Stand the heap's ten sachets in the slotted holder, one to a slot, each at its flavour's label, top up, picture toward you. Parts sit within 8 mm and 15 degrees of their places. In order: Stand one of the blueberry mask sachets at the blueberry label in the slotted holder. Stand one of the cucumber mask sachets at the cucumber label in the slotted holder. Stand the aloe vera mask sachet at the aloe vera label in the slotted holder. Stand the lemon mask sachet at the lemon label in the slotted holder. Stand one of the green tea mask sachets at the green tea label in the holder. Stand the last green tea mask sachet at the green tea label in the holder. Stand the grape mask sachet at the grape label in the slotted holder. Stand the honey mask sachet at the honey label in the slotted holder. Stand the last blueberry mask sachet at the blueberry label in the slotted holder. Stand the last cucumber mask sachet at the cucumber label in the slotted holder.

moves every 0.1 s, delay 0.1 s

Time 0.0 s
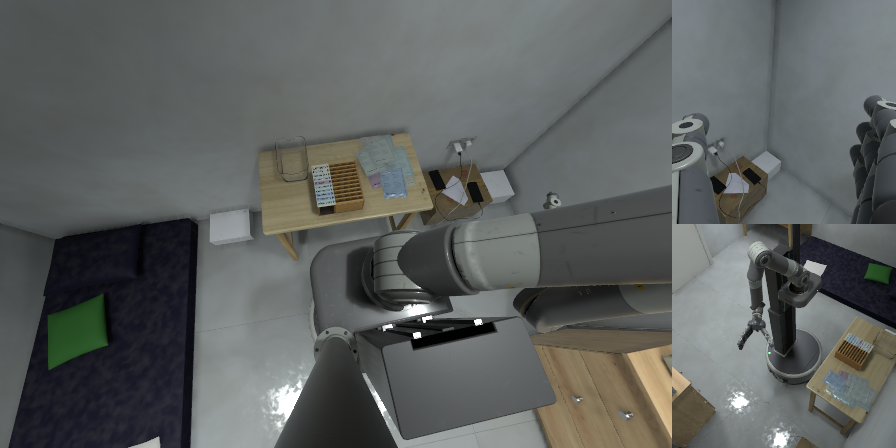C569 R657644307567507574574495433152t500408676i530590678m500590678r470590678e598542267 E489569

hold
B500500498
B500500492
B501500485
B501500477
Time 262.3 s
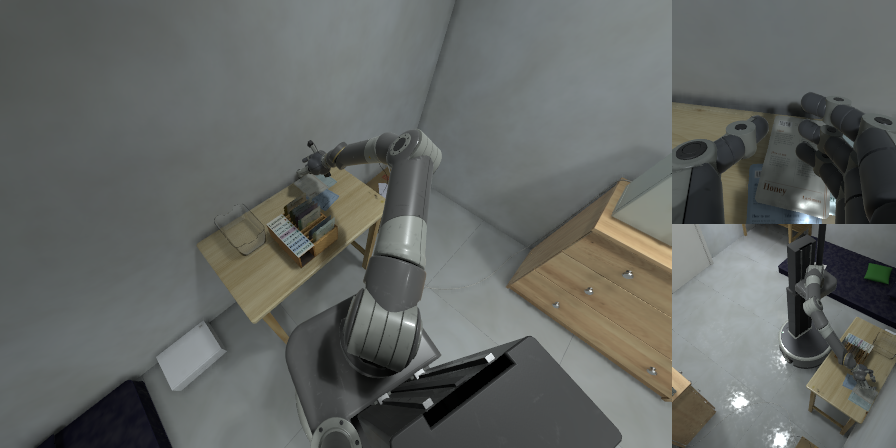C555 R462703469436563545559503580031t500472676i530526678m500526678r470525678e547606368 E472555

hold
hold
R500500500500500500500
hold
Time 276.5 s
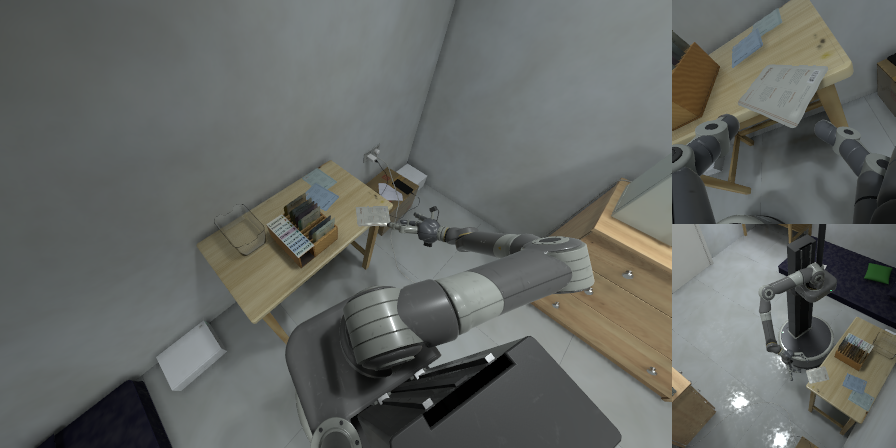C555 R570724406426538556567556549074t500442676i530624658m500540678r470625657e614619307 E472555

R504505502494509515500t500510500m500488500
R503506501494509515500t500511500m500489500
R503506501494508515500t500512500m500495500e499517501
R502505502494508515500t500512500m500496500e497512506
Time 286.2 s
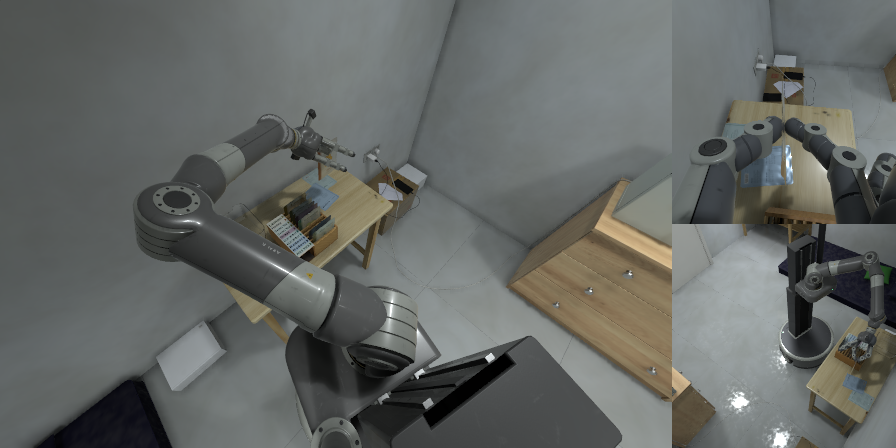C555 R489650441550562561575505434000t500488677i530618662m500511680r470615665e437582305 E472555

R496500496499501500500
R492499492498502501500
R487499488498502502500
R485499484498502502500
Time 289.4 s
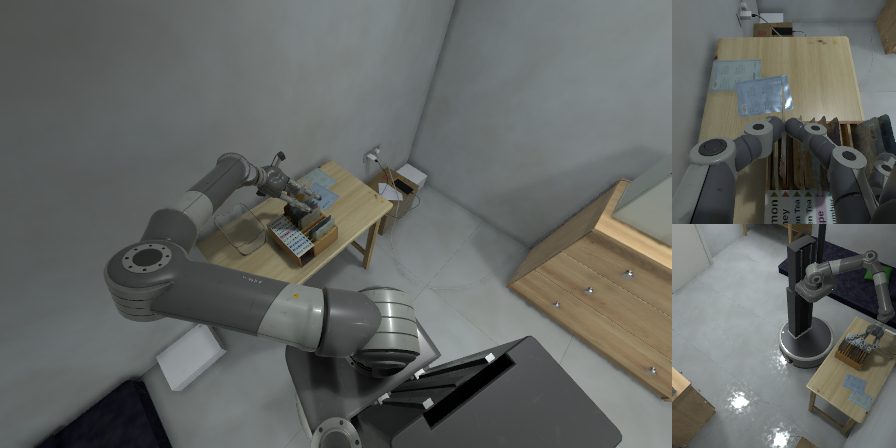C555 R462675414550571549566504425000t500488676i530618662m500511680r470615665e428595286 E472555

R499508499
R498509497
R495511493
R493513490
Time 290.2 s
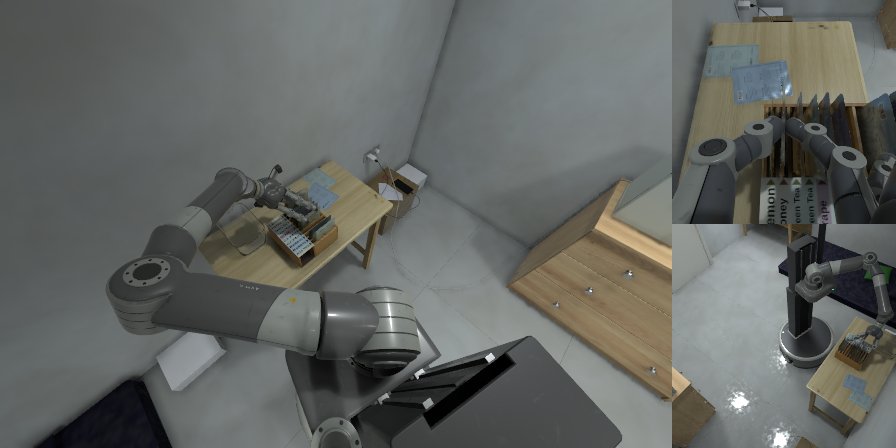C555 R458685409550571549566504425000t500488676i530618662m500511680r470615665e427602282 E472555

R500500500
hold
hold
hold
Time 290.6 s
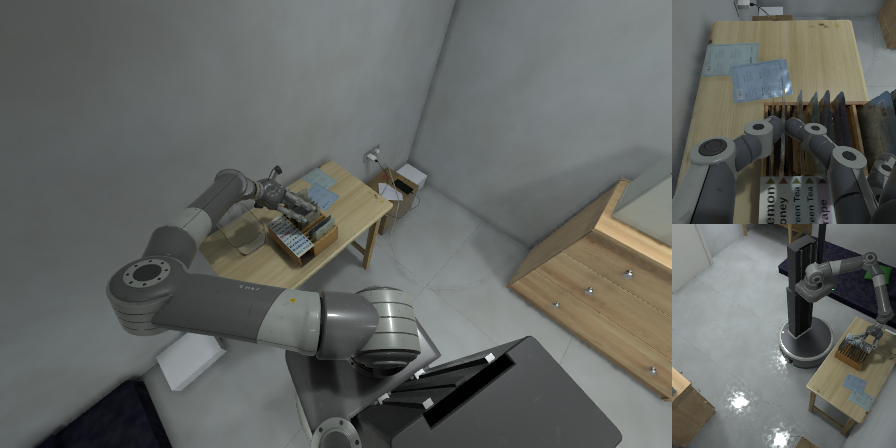C555 R458685409550571549566504425000t500488676i530618662m500511680r470615665e427602282 E472555

R500499500
R499499500
hold
hold
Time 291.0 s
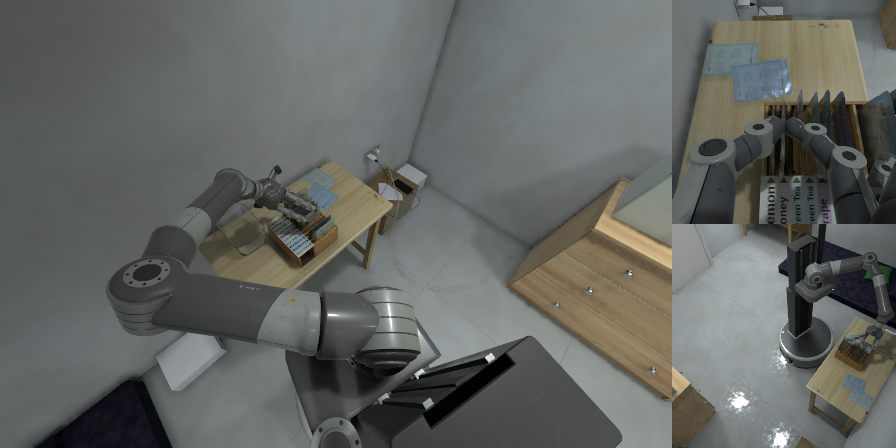C555 R457685409550571549566504425000t500488676i530618662m500511680r470615665e427602282 E472555

hold
Rt500502499i500501500m500494497r500503497
Rt500498499i500503498m500499498
Rt500494499i500506496m500505498r500505496
Rt500493499i500505495m500507498
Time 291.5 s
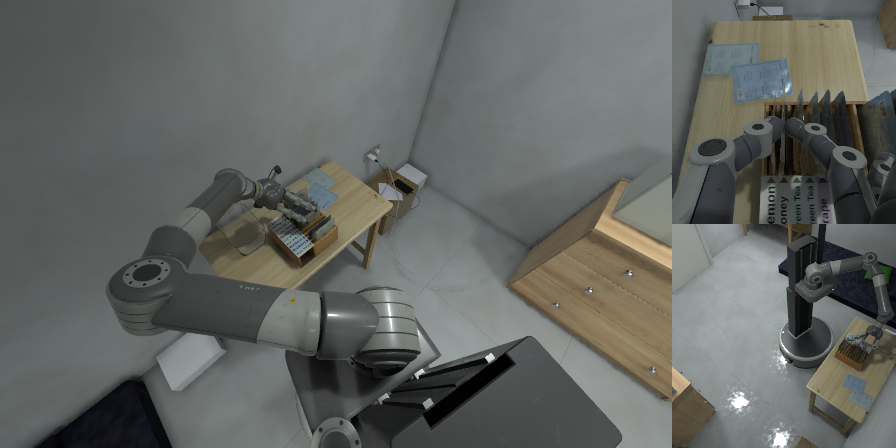C555 R457685409550571549566504425000t500487676i530620661m500510679r470614666e427602282 E472555

Rt500493500m500507500
Rt500496500i500502498r500505496
Rr500505496
Rr500505496
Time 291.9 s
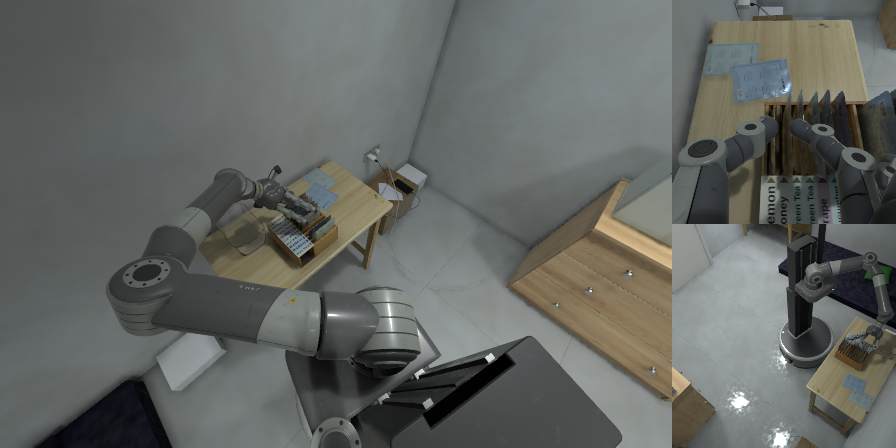C555 R457685409550571549566504425013t500481676i530624657m500517678r470619662e427602282 E472555

R500492500r500505496
R500478500
R501476500
R501488500r500502498
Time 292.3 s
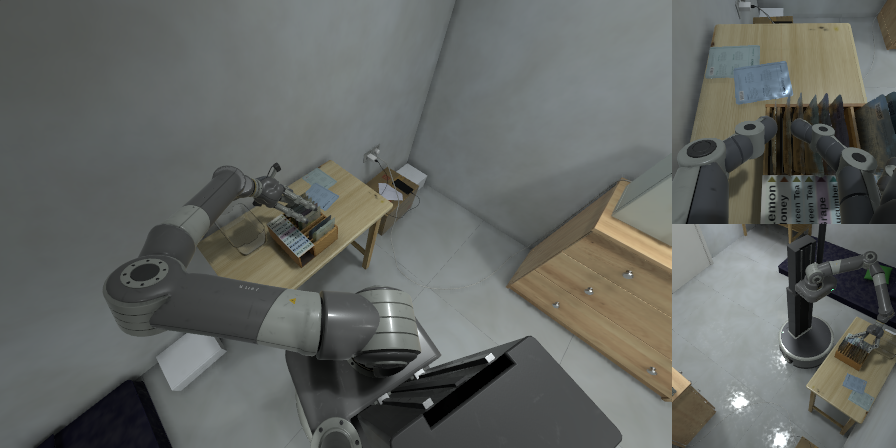C555 R457679409550571549567505426014t500480676i530625657m500517678r470623659e427597281 E472555

hold
hold
Rr500503497
hold
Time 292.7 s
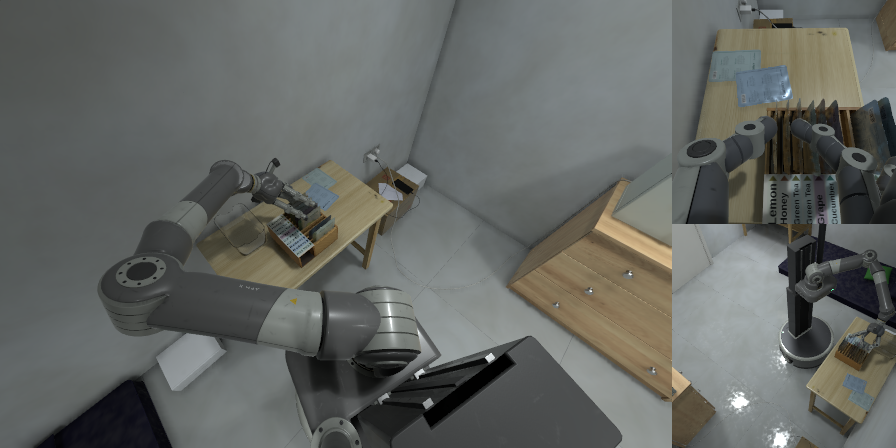C555 R457677409550571549566504425014t500480676i530625657m500517678r470622659e427597281 E472555

Rt500496502i500499502m500504501r500501499
Rt500480506i500491507m500521505r500494504
Rt500453507i500478515m500547505r500486510
Rt500439501i500472518m500555502r500478514
Rt500446496i500479512m500548497r500482510
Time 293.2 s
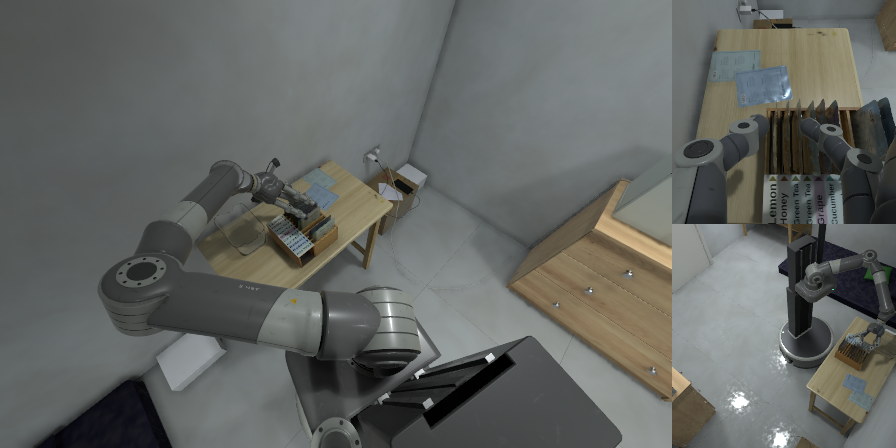C555 R457677409550571549566504425068t500455683i530611668m500546684r470610669e428597281 E472555

Ri500485507m500534494
Rt500482495m500519495
Rt500488496
hold
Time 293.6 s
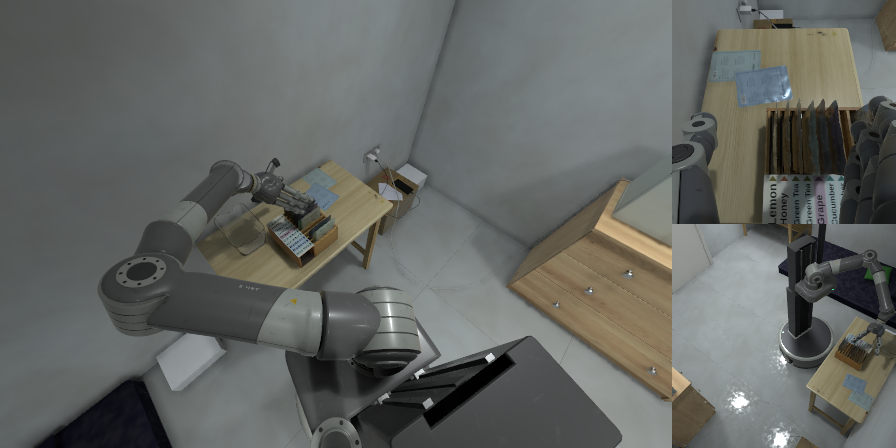C555 R457677409550571549566504425152t500412678i530592678m500588679r470590680e428597281 E472555

R502500502497497501500t500505498i500491500m500493499r500492498
R504499507493491504500t500512499i500487500m500489499r500488498
R507499511491487506500m500489500
R508499512490486507500t500509499i500489499m500489499r500495497
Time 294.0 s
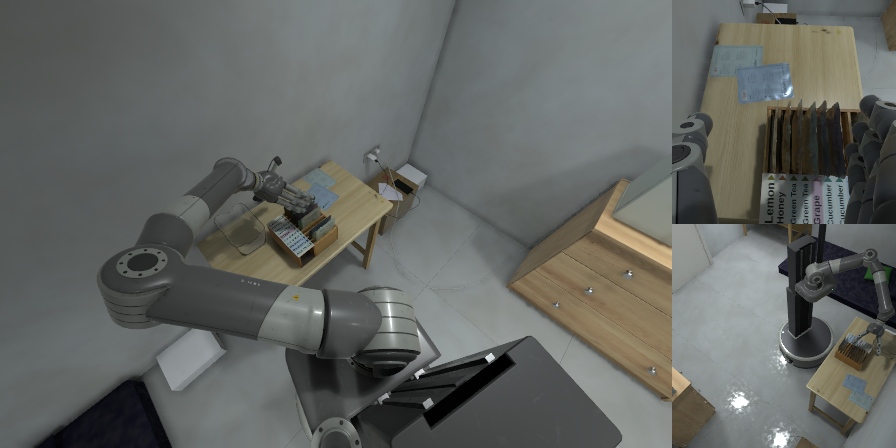C555 R458677411543576548573502431141t500417677i530581678m500581678r470579680e432586287 E472555

R507499512490486507500t500508500i500489500m500489500r500492499e531448535
R506499512491485508500t500507500i500488500m500489500r500490500e537450537
R507499512491485509500t500507500i500488500m500488500r500489500
R507499512492485509500t500507500i500488500m500488500r500489500
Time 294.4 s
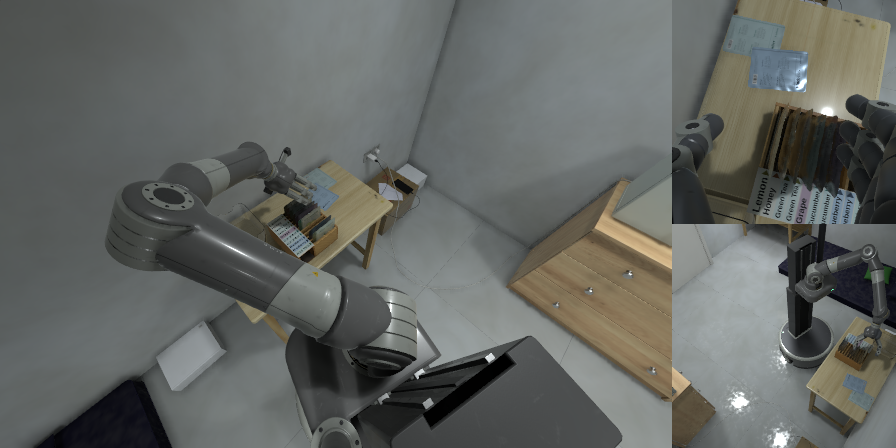C555 R461677416525587544586501449120t500425676i530568678m500568678r470570678e446566303 E472555

R506499513494485508500t500507500i500488500m500488500r500489500
R507501512495486508500t500508500i500488500m500488500r500489500
R506502510495486508500t500509500i500488500m500488500r500489500
R506503510496486508500t500510500i500488500m500488500r500489500
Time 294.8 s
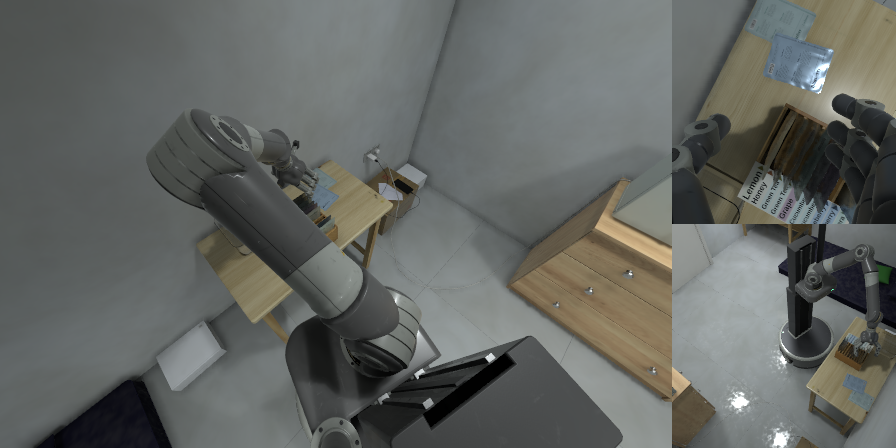C555 R463678422505592539595507469098t500433676i530553678m500554678r470557678e465554318 E472555

R506504510498486508500t500510500i500488500m500488500r500488500
R506504509499487507500t500511500i500488500m500488500r500488500
R506504509500487506500t500511500i500488500m500488500r500488500
R505504509500487506500t500510500i500488500m500488500r500488500
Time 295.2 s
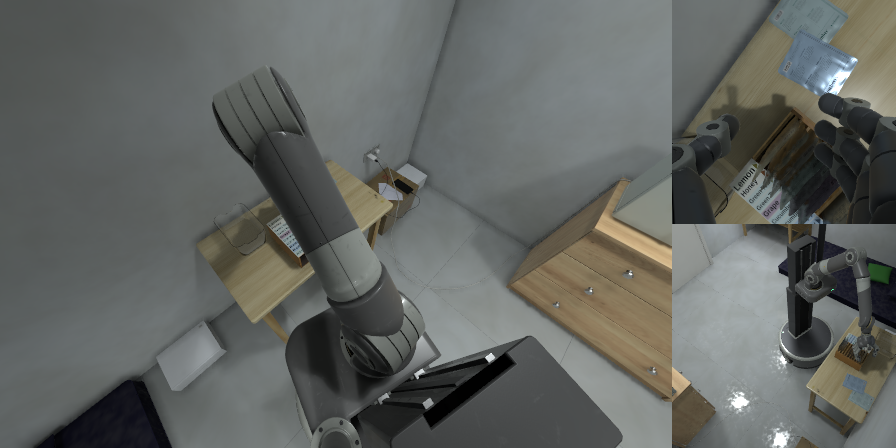C555 R465679426489593536598516489073t500444676i530540678m500540678r470544678e482549329 E472555

R505504509501487506500t500511500i500488500m500488500r500488500
R505505508502488506500t500512500i500495500m500495500r500487500
R505505508503488505500t500512500i500495500m500495500r500494500
R505505508503487505500t500512500i500497500m500497500r500494500
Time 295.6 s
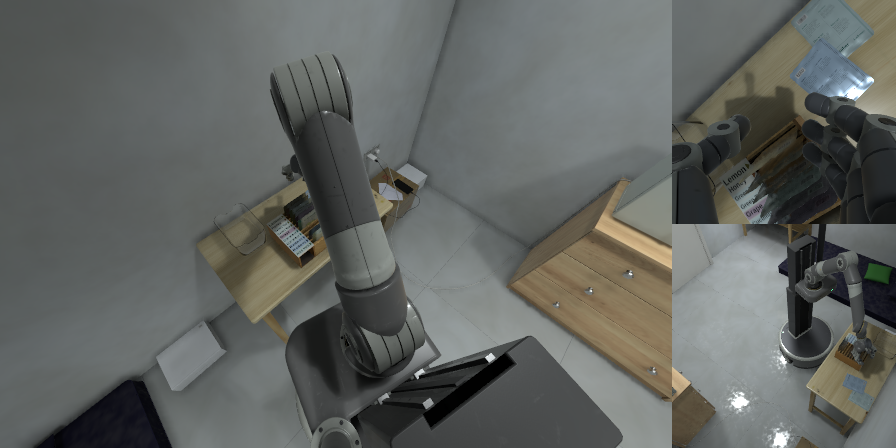C555 R467681430475591534597523509050t500456676i530528678m500529678r470530678e498549338 E472555

R505506508504487505500t500513500
R505507508505488504500t500502499i500499500
R504508507505488504500t500501499i500499500m500498500r500498500
R504508508505487504500t500503500m500499500r500499500
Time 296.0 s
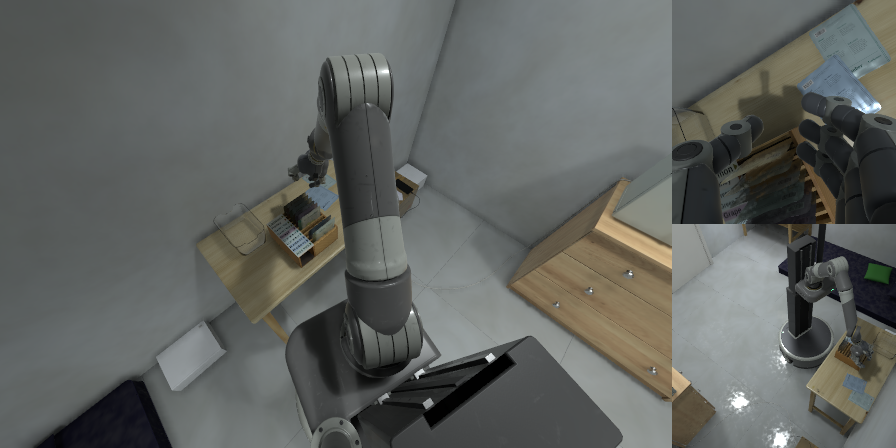C555 R468683434463586534592527529037t500466676i530526678m500526678r470526678e513552345 E472555

R505508509506487503500t500504500
R505508509507487503500
R505509508508487503500t500503500m500501500
R506510509509486503500m500500499
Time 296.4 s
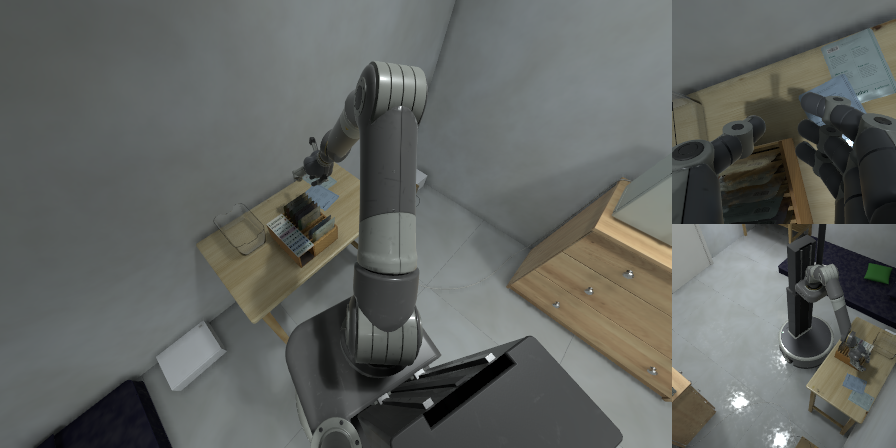C555 R470686438453581534583527549033t500469676i530525678m500525678r470525678e529559351 E472555

R506511510509485503500
R506512512510485503500m500499500
R506514512510485502500t500502500m500501501
R507516513511486502500
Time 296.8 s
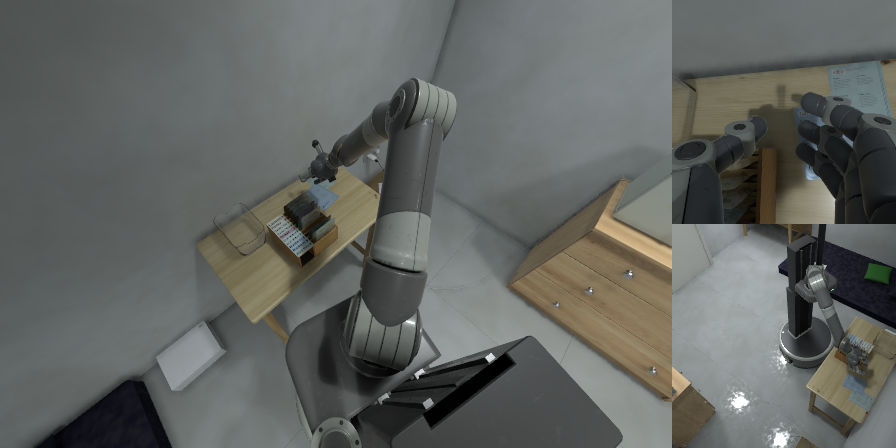C555 R472691443443575534568520570031t500470676i530525678m500525678r470525678e543571356 E472555

R507518514511486502500
R508519516511486503500
R508522519512486503500
R509525521512486503500
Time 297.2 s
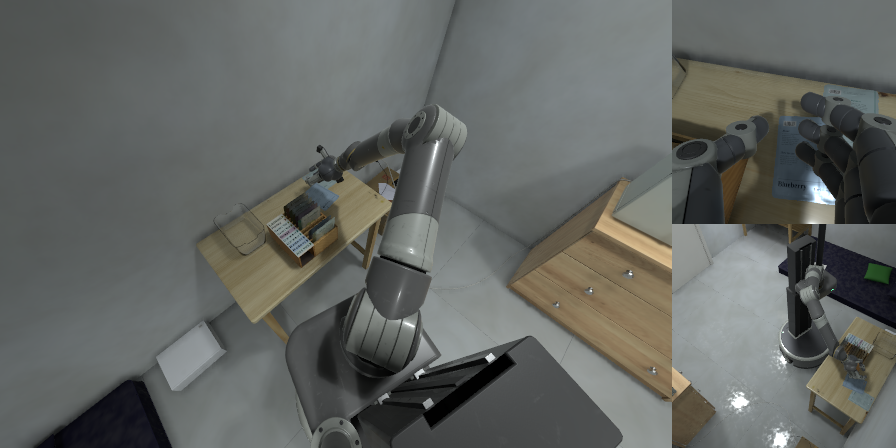C555 R475699449433567532550509586031t500472676i530525678m500526678r470525678e554589361 E472555

R508520517509490502500
R505510507505496501500
R501501501
hold
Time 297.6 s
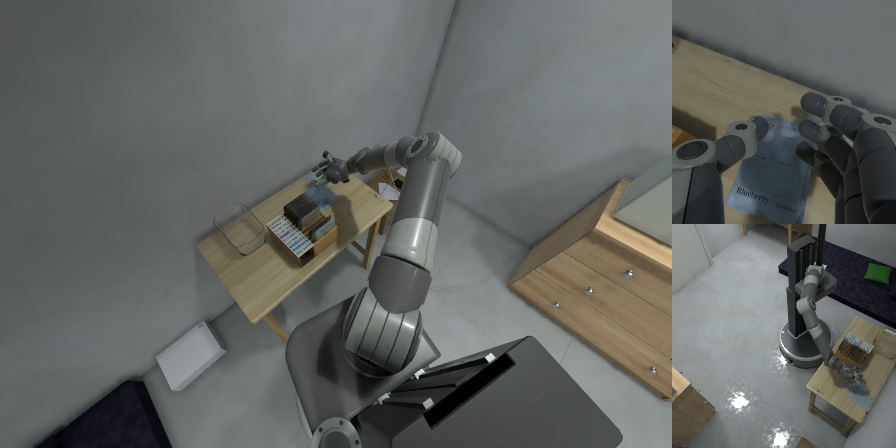C555 R478705455428562531539500592031t500472676i530525678m500526678r470525678e557600363 E472555

hold
R489512501
R479524503
R475529504500501501500
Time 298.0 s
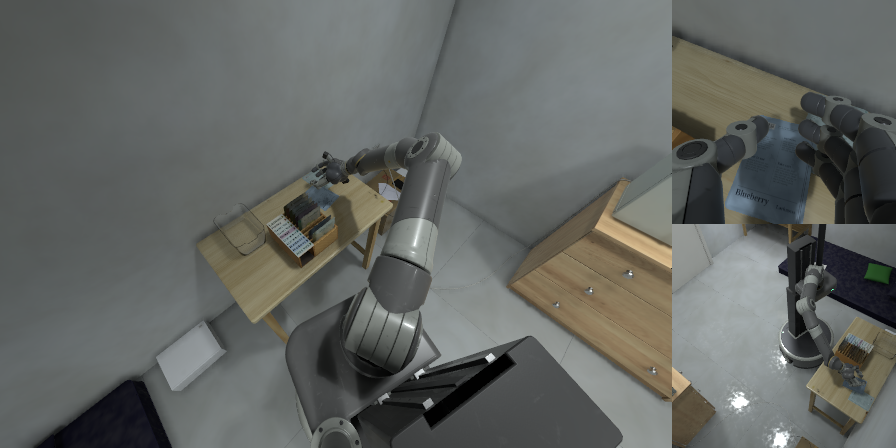C555 R474709456428562531539500592031t500472676i530525678m500526678r470525678e554604366 E472555

R480526503
R488521502
R492518501
R497514500
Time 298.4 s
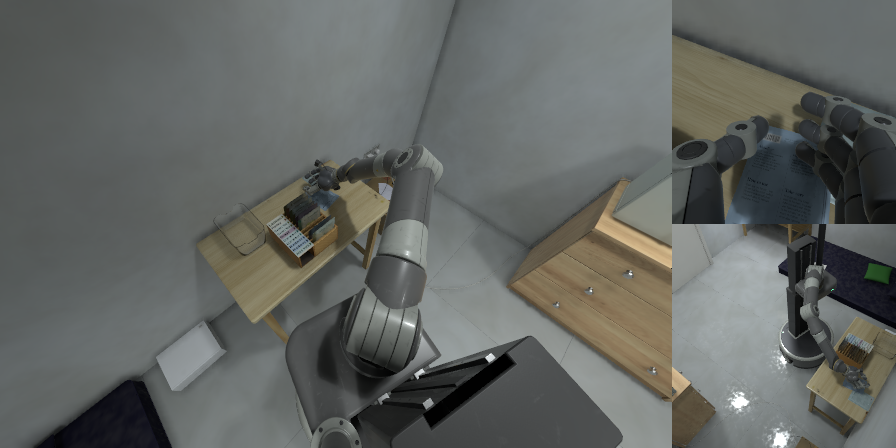C555 R467719457427561531540500592031t500472676i530525678m500526678r470525678e550614368 E472555

R499510500
R500505500
R500503499
R503501496
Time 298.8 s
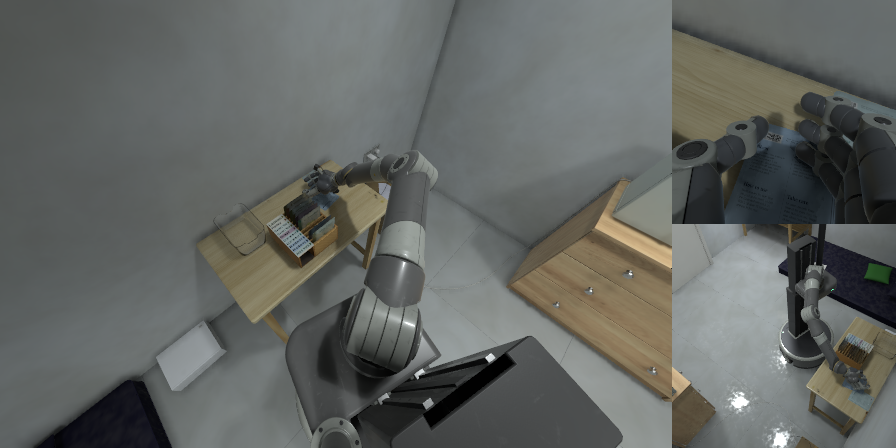C555 R467723457427561532540500592031t500472676i530525678m500526678r470525678e550616368 E472555

R507500493500501500500r500501500
R513500489500502499500
R517500485499502499500
R523500483499502500500
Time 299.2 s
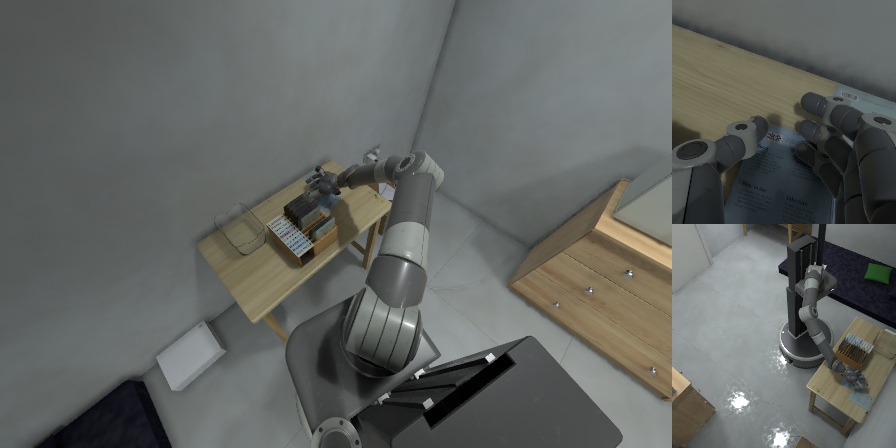C555 R471723453429562533542500591031t500472676i530525678m500526678r470526678e557614365 E472555

R528500484500502500500
R532500489500503500500
R534500496499503500500
R533500505499502499500
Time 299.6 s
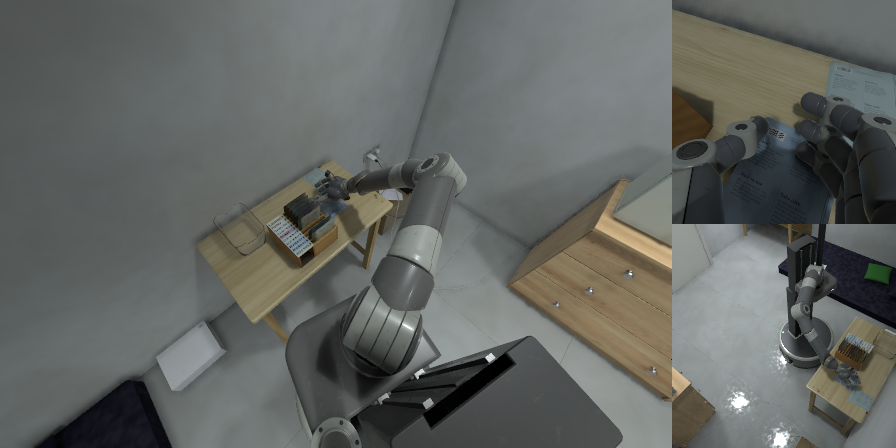C555 R483723448430562536546500589031t500472676i530525678m500526678r470526678e568612360 E472555

R532500513499502499500
R531500516499502500500
R533500514500503500500
R535500507500503499500
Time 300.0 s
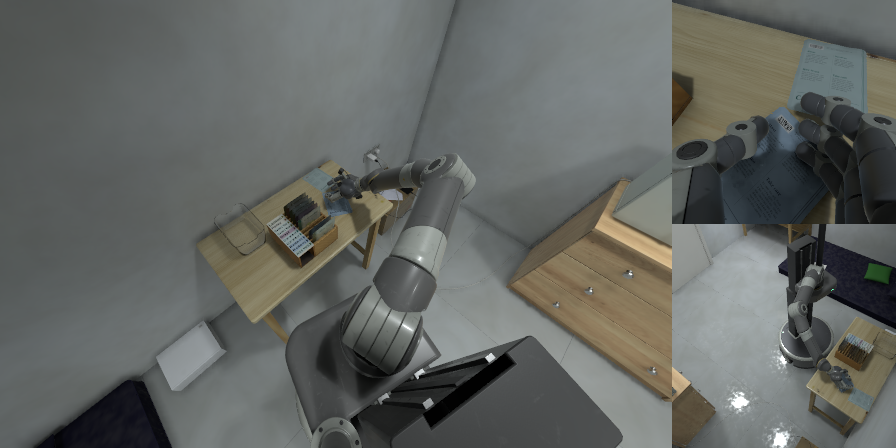C555 R498723453432563538549500587031t500472676i530525678m500526678r470526678e570612359 E472555

R535500499500503499500
R534500493500503499500
R533500488499503500500
R532500485499503500500
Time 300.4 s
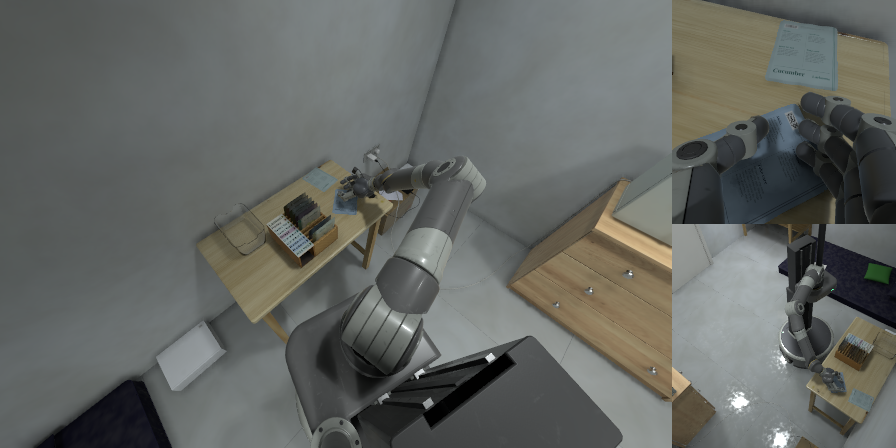C555 R513723452435564541553500585031t500472676i530525678m500526678r470526678e577610354 E472555

R531500482500503500500
R530500480500502499500
R529500479499502499500
R528501479499503500500
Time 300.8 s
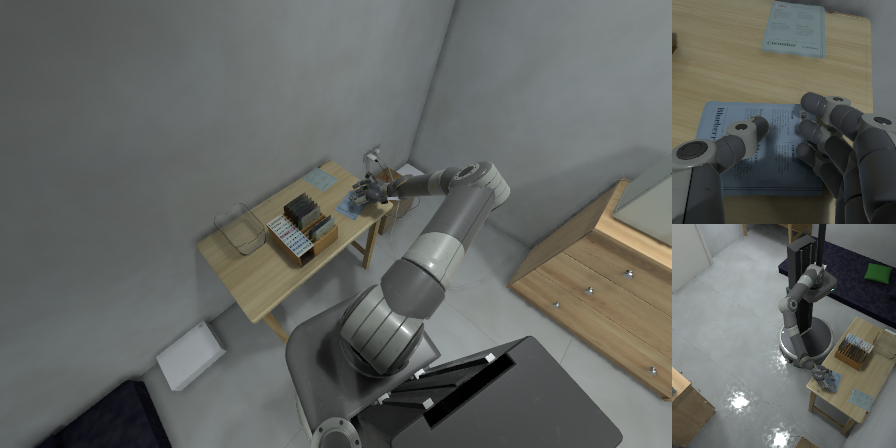C555 R527723444437564543556500583031t500472676i530525678m500526678r470526678e586607346 E472555

R527501478499503500500
R526500476499502500500
R524500476499502500500
R520500477500502500500
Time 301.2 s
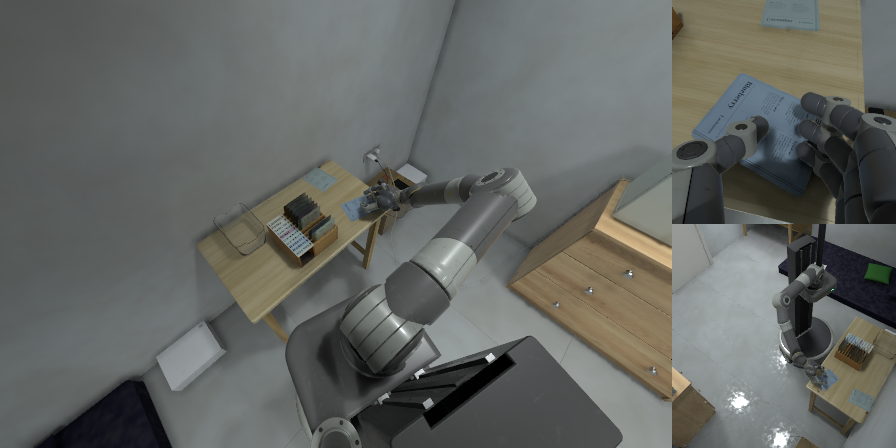C555 R539723434439565545560500580031t500472676i530525678m500526678r470526678e595604337 E472555

R516501479500502499500
R512501483
R507499488499501500500
R502494494
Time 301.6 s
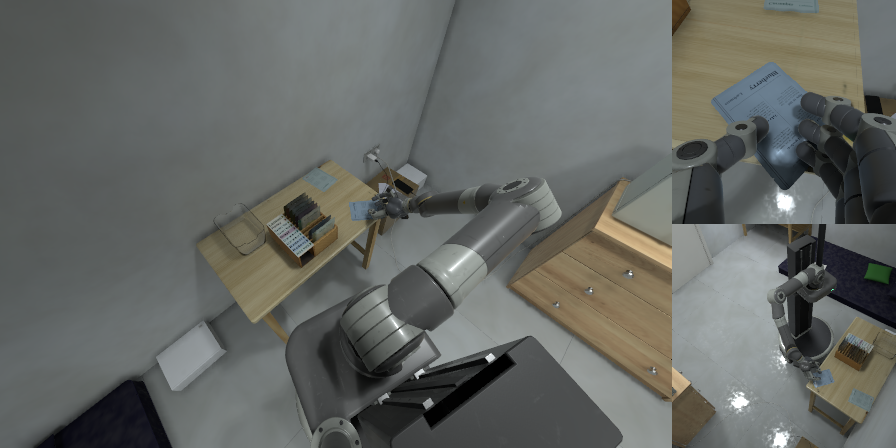C555 R546723426441565547562500578031t500472676i530525678m500526678r470526678e600603330 E472555

R497490499
R487490502
R476492503
R470494504
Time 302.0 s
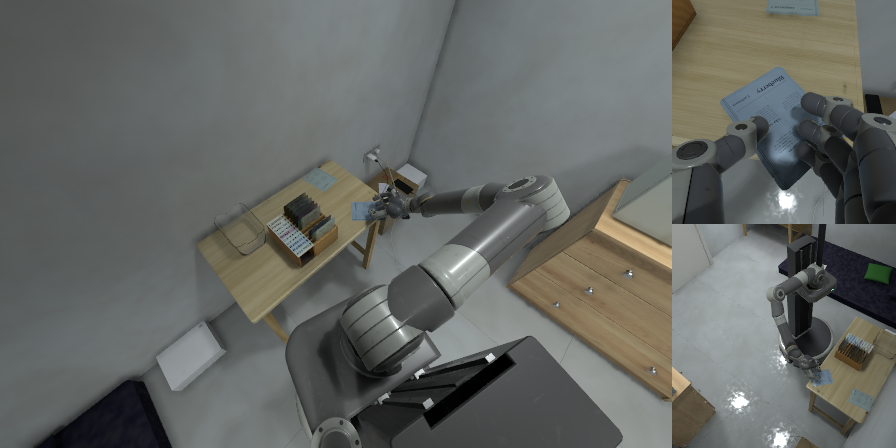C555 R542720425441566547562500578031t500472676i530525678m500526678r470526678e599599331 E472555

R470495504
R481497503
hold
hold
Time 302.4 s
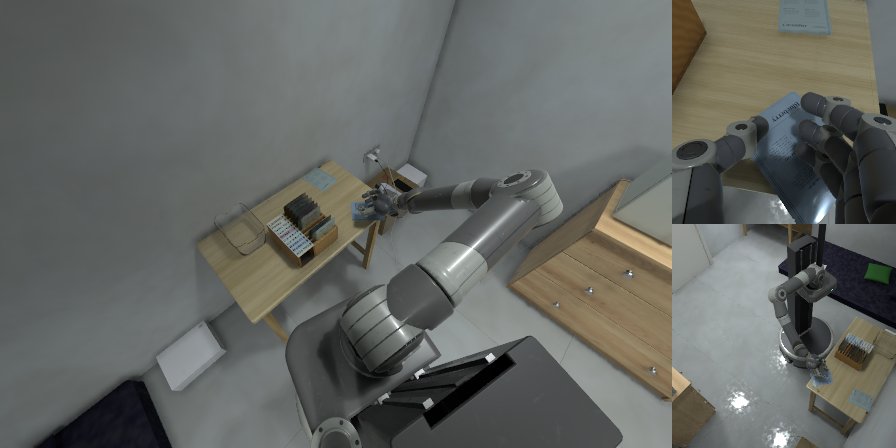C555 R532718427441566547562500578031t500472676i530525678m500526678r470526678e597599333 E472555

hold
R500507499
R500513499501499501500
R500513500
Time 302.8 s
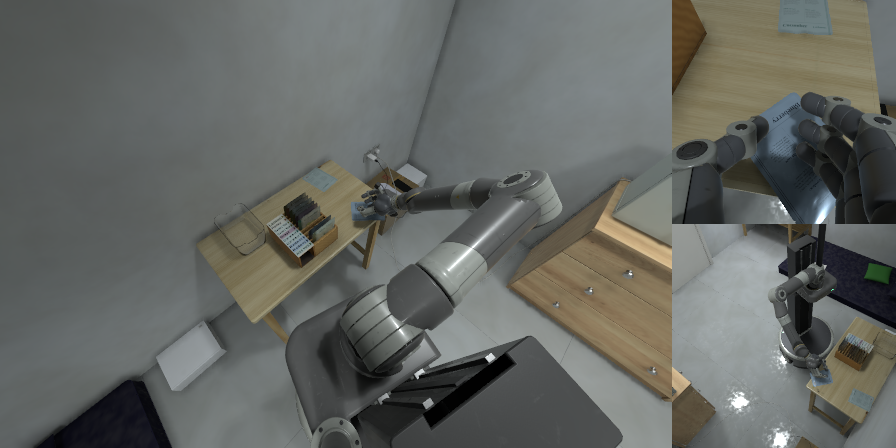C555 R532720427441565547562500578031t500472676i530525678m500526678r470526678e598602333 E472555

R500509500
R500505500
R501502499
R503502496
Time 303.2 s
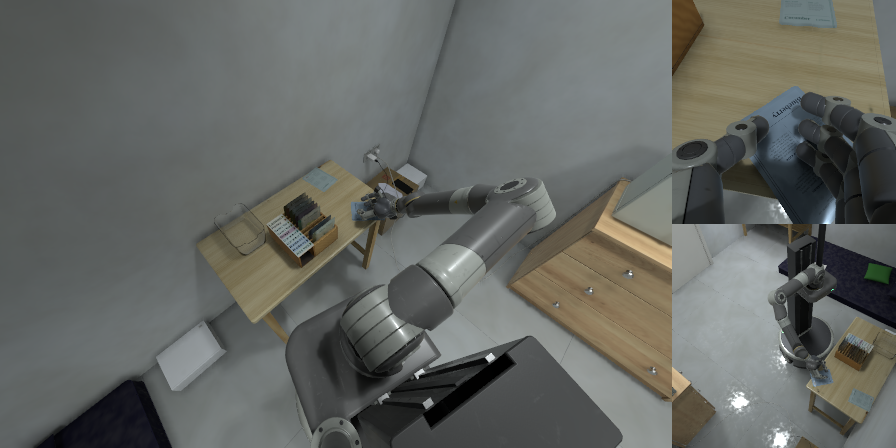C555 R533723427440565547562500579031t500472676i530525678m500526678r470526678e599605333 E472555

R506501493
R510500490
R512500488499501499500r500499500
R510500488
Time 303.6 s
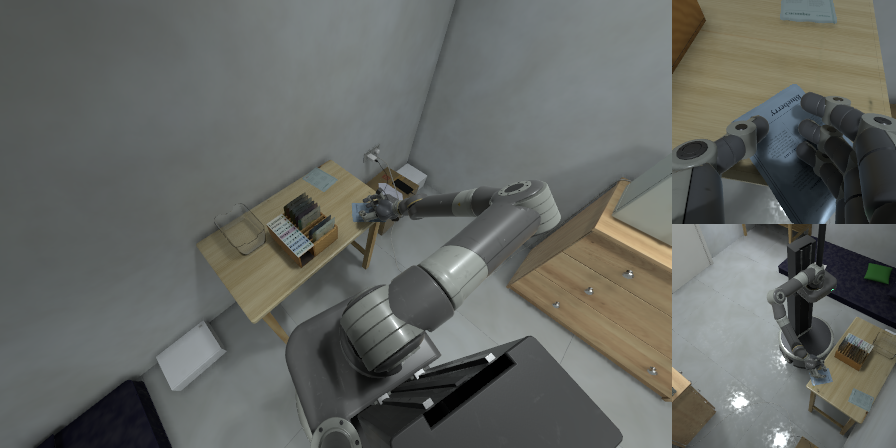C555 R536723423440565547562500578031t500472676i530525678m500526678r470526678e601604329 E472555

R508499491
R505493496
R501488499
R500491500
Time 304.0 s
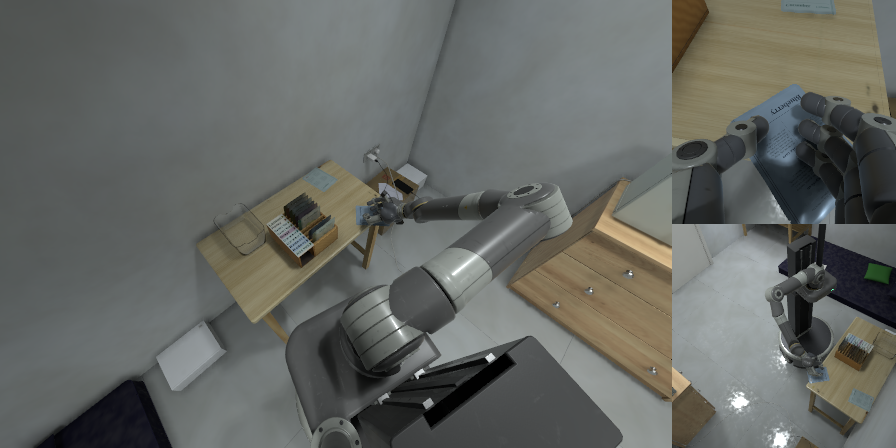C555 R539721420441566547562500578031t500472676i530525678m500526678r470525678e602600327 E472555

R500497500
hold
hold
Rt500497501i500506502m500503501r500506502
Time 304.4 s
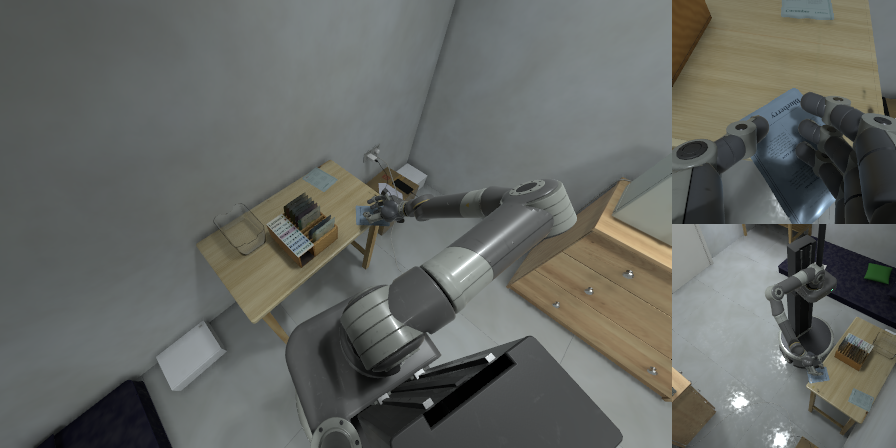C555 R539720420441566547562500578031t500472676i530525678m500526678r470525678e602600327 E472555

Rt500484505i500523504m500518504r500523504
Rt500458506i500556502m500532505r500556501
Rt500449503i500583485m500546503r500583485
Rt500451497i500569481m500538500r500569481
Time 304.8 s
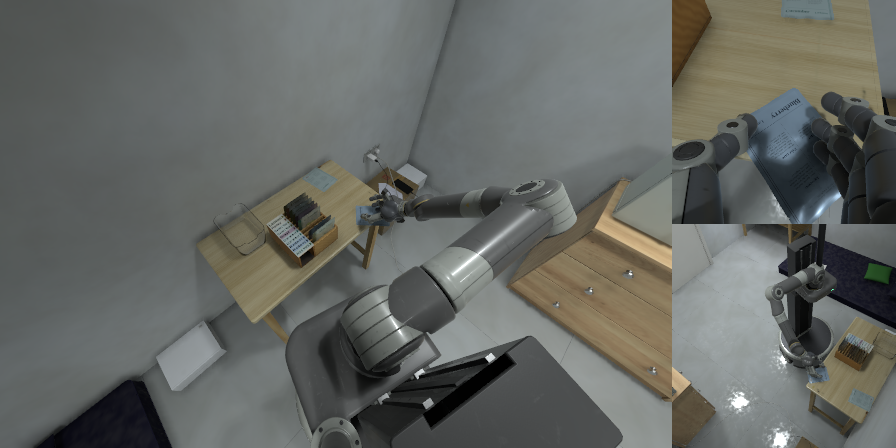C555 R539720420441566547562500578091t500441683i530575682m500555684r470575682e602600327 E472555

Rt500467493i500540482m500527496
Ri500516490m500519495r500516489
Rt500491496i500512491m500514495r500512491
Rt500497499i500510492m500510497r500509493
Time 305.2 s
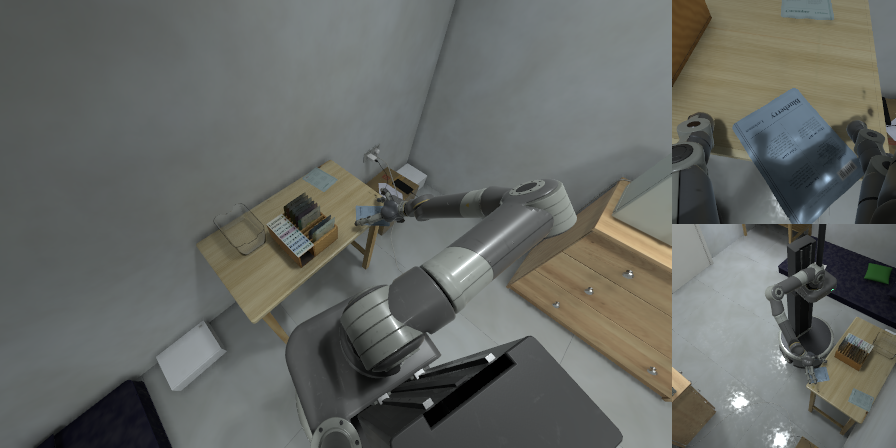C555 R539720420441566547562500578152t500410677i530618662m500586680r470618662e602600327 E472555

R508500494499501502500t500505499m500494499r500507495
R523501485498503506500t500511500m500489500
R535501479497504508500t500510499
R538501477497505509500t500509499m500490499
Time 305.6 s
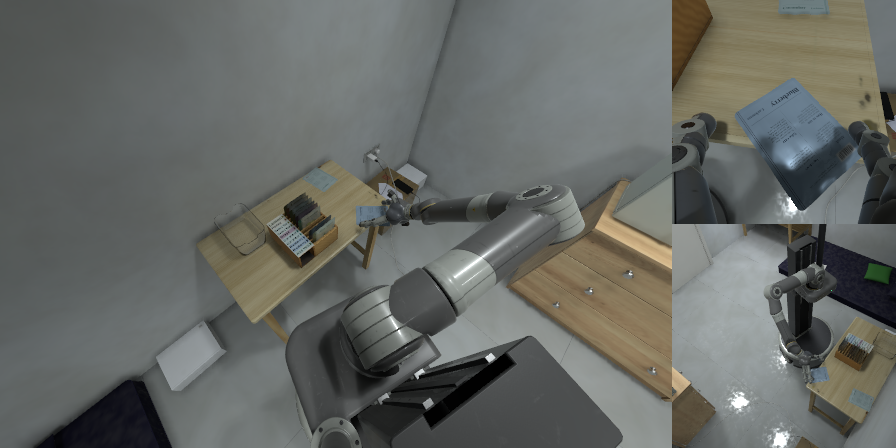C555 R548720415438563548565507576137t500418677i530624657m500578679r470625657e605600321 E472555

R535502477497505509500t500507499m500490499
R534502477496505509500t500507500m500490500
R531502482496505510500t500507500m500489500
R524503487495505512500t500507500m500488500
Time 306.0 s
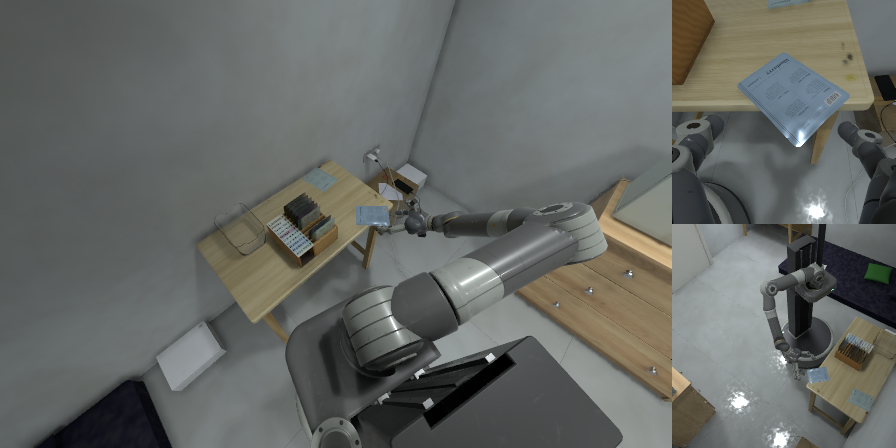C555 R563721406434557550569520569117t500426676i530625657m500567678r470625657e610602312 E472555

R516505493495506513500t500507500m500489500
R509505499495508513500t500508500m500488500
R505505501494508514500t500508500m500488500
R505505502494508515500t500509500m500488500
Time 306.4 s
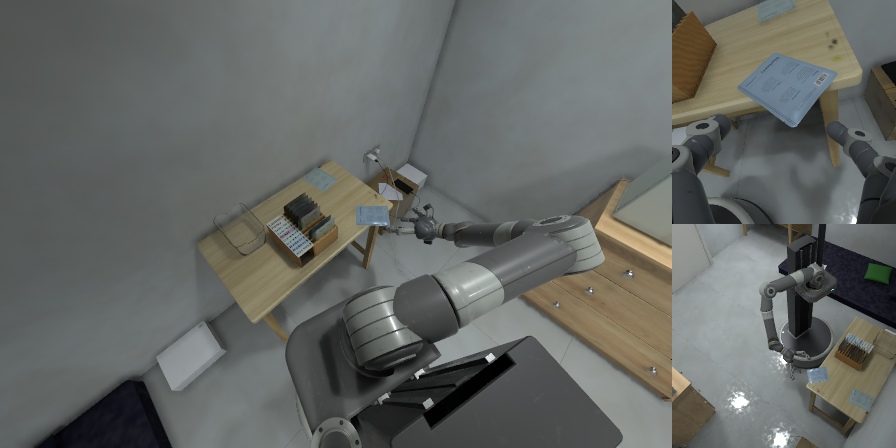C555 R568722404429547552570540559095t500434676i530625657m500552678r470625657e612609311 E472555

R504505502494508515500t500509500m500488500
R504505502494508515500t500510500m500488500
R503505502494509515500t500510500m500488500
R503505502495509514500t500509500m500488500
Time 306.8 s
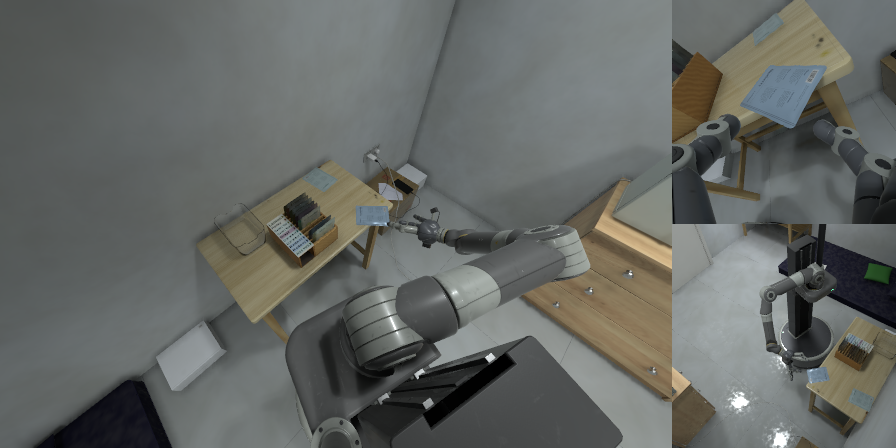C555 R570724405426535557565562545071t500444676i530625657m500539678r470625657e612618311 E472555

R504505502495508514500t500509500m500488500
R504505501494508515500t500511500m500495500
R502506501494509515500t500512500m500495500
R501506501494509514500t500512500m500496500
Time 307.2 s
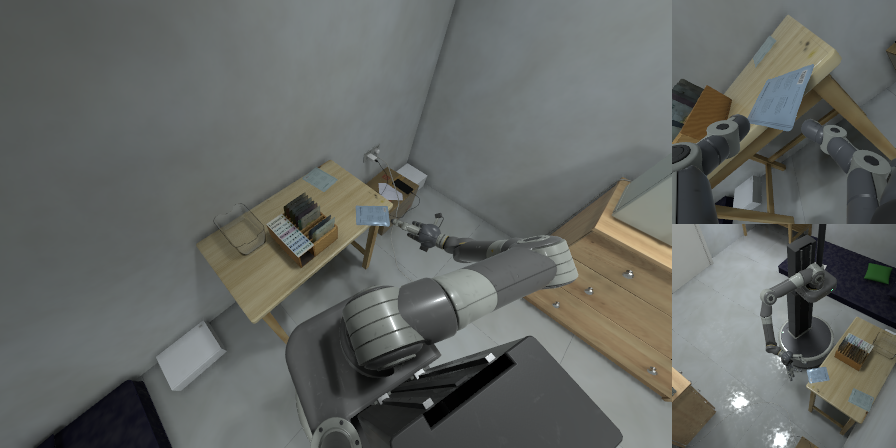C555 R571727406427525564554579531051t500455676i530625657m500529678r470625657e612626309 E472555

R501507501494508514500t500513500
R499508500495508515500t500513500m500498500e498517499
R498508499495509515500t500503499i500499501m500496499r500499501e497514503
R498508499494509514500t500501499i500496504r500497502e498512500
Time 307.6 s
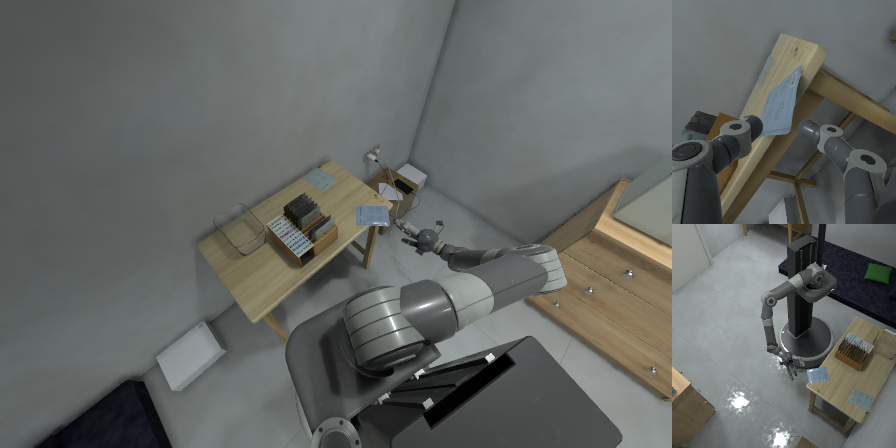C555 R571730406431515571537591517034t500468676i530625657m500525678r470625657e612633310 E472555

R498508500494508514500t500502499i500501500m500499499r500500499e498513499
R498507500494508515500t500505499i500498502m500499499r500499501e497512502
R497507501494508514500m500499500r500497503e496509506
R495506503495507512500t500503500i500497503m500499500
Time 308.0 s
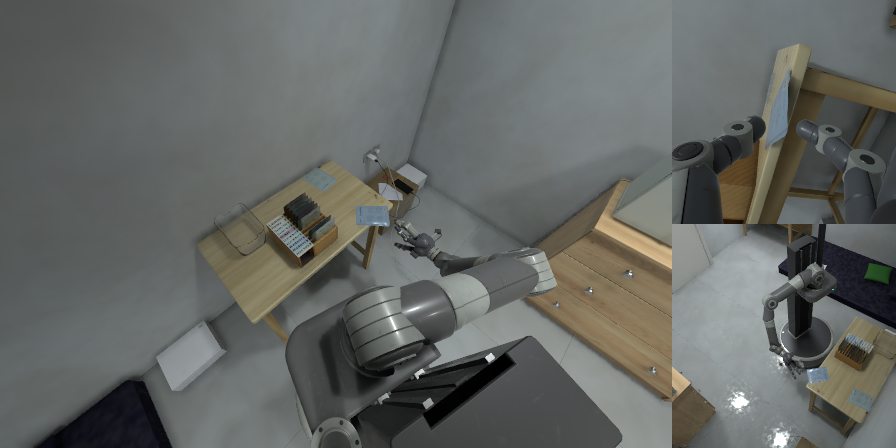C555 R570733407438508578518598504030t500470675i530623659m500523677r470623658e610638311 E472555

R492505508496506509500
R489503512497505507500i500503497m500501500r500503497
R486501515498503505500t500501501m500503501r500505496
R485500517499502503500
